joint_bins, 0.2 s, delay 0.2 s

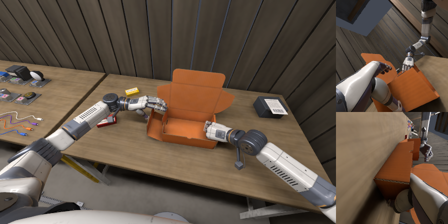R joints 26 49 -49 113 47 -36 -53, 536 -140 22, 69 -2 -72, 3 100 1, 5, tips 13 32 124, 21 51 125, 4 52 125, -12 56 121, -28 77 109. L joints 35 44 -42 79 142 -65 -93, 533 141 107, 6 -76 -64, -4 64 -77, 96, tips 14 18 121, 21 -105 124, 4 -107 125, -13 -107 122, -28 -104 102. Torso joints 681. Base. Camera 126 14 591, 66 11 -74, 17 -99 0

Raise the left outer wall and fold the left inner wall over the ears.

128 128 128 128 128 128 128 1 127 128 128 128 128 128 128 128 128 128 127 128 129 127 128 132 121 127 130 126 129 132 254 128 126 128 128 128 128 128 128 128 128 128 128 128 128 128 128 128 128 128
